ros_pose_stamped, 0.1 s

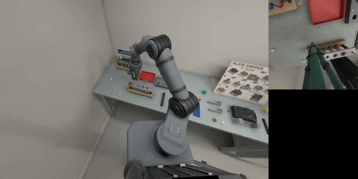R 582 132 113, 2 1 -100, 18 -98 -1, 22. Camera 10 166 825, 54 -2 -84, -5 -100 0
pose: {position: {x: 0.5825, y: 0.1319, z: 0.1127}, orientation: {x: -0.996, y: -0.088, z: -0.008, w: 0.004}}
gripper: {position: 0.0224}

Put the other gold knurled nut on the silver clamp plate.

pose: {position: {x: 0.5475, y: 0.0904, z: 0.1237}, orientation: {x: -0.996, y: -0.088, z: 0.001, w: 0.001}}
gripper: {position: 0.0125}
